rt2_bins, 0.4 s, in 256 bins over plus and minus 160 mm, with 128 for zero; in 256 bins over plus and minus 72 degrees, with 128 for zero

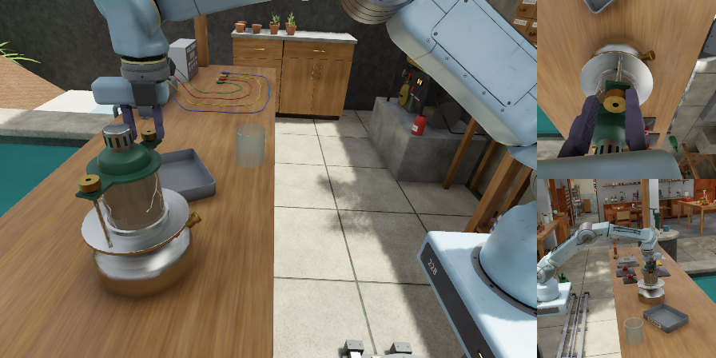R 695 -131 235, 0 0 -100, -98 -20 0, 33. Base. Camera 504 343 460, -1 -84 -55, -100 -2 5

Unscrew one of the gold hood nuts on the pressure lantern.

0 126 129 128 128 128 115 138 128 128 128
